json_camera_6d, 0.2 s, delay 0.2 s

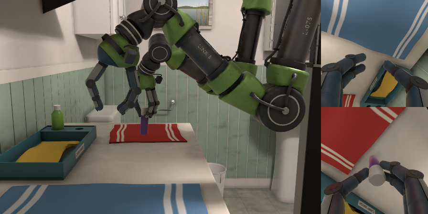R -57 22 1060, 0 98 17, 77 11 -63, 17, tips 0 -16 143, 12 18 146, -12 17 146. L -109 -5 672, -17 97 17, -92 -10 -37, 33, tips 0 26 146, 12 -24 147, -12 -24 147. Base. Camera 318, 0 -99 -17
{"right": {"position": [-0.057, 0.022, 1.060], "rotation": [0.641, -0.134, 0.756, 0.768, 0.111, -0.631], "gripper": 0.017, "thumb": [0.000, -0.016, 0.143], "index": [0.012, 0.018, 0.146], "middle": [-0.012, 0.017, 0.146]}, "left": {"position": [-0.109, -0.005, 0.672], "rotation": [0.340, 0.221, -0.914, -0.925, -0.101, -0.368], "gripper": 0.033, "thumb": [0.000, 0.026, 0.146], "index": [0.012, -0.024, 0.147], "middle": [-0.012, -0.024, 0.147]}, "base": [0.000, 0.000, 0.000]}

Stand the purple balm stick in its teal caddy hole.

{"right": {"position": [-0.173, 0.003, 1.084], "rotation": [0.641, -0.135, 0.755, 0.767, 0.113, -0.631], "gripper": 0.002, "thumb": [0.000, 0.003, 0.135], "index": [0.012, -0.002, 0.138], "middle": [-0.012, -0.001, 0.138]}, "left": {"position": [-0.110, -0.004, 0.672], "rotation": [0.340, 0.220, -0.915, -0.925, -0.100, -0.367], "gripper": 0.033, "thumb": [0.000, 0.026, 0.146], "index": [0.012, -0.024, 0.147], "middle": [-0.012, -0.024, 0.147]}, "base": [0.000, 0.000, 0.000]}
